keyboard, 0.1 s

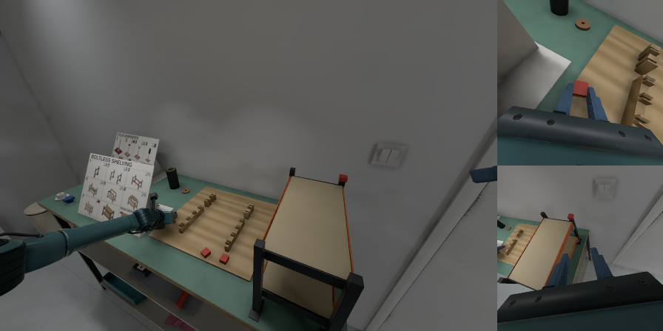R 387 125 223, -1 65 76, 100 -2 4, 40. L -356 546 583, 2 64 76, 100 0 -2, 25. Base. Head 10 26. Camera 574, 0 44 90, 100 0 0

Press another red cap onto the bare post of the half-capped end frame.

L> x25
